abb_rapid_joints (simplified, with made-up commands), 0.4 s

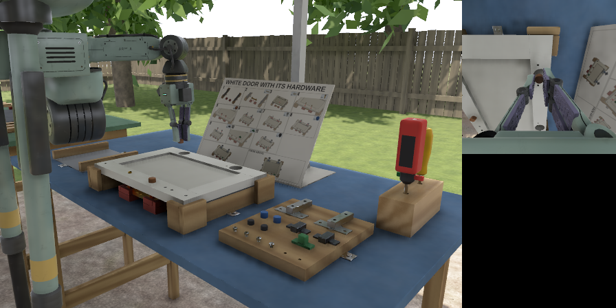R joints -82 108 71 131 -118 -89 37, 552 50 119, 0 -6 -100, 100 1 0, 15. Torso joints 617. Base. Camera -134 -854 360, 68 69 -26, 71 -70 0
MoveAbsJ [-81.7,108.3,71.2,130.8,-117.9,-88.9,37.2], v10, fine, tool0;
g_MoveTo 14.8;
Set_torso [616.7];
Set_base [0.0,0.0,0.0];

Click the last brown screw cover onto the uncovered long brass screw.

MoveAbsJ [-81.7,108.3,71.0,130.9,-118.0,-88.9,37.1], v80, fine, tool0;
g_MoveTo 8.0;
Set_base [-29.3,-10.4,0.0];
